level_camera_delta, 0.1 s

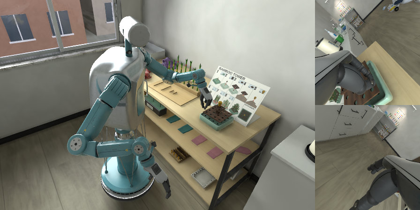R 26 821 523, -1 100 -1, 72 0 -69, 96, tips 15 -12 123, 21 106 124, 4 106 125. L 334 756 1070, -1 100 0, -63 0 77, 0, tips 17 -39 123, 17 -54 126, 7 -44 63. Base. Camera 879, 1 57 82, 100 -2 0

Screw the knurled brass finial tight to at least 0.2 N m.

Rt500500500i500500500 L505473500500502503529t499524501i498476501m500501508
